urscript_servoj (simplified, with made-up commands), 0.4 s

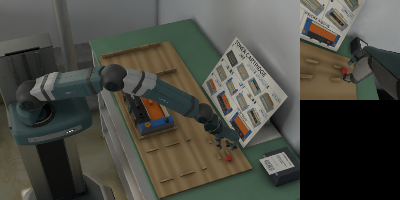R joints -64 64 57 23 0, 378 689 79, 0 0 -100, 44 90 0, 20, tips 15 22 124, 15 71 126, 6 44 74. Torso joints 674. Base. Camera 1244 47 1386, -66 24 -71, 34 94 0
servoj([-1.1182, 1.1092, 0.9911, 0.3967, 0.0045])
rq_move(201)
set_thumb([0.015, 0.022, 0.124])
set_index([0.015, 0.071, 0.126])
set_middle([0.006, 0.044, 0.074])
set_torso([0.674])
set_base([0.000, 0.000, 0.0000])

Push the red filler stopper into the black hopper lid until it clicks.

servoj([-1.1026, 1.1763, 0.8677, 0.4455, -0.0002])
rq_move(202)
set_middle([0.006, 0.043, 0.073])
set_base([0.000, 0.000, 0.0003])
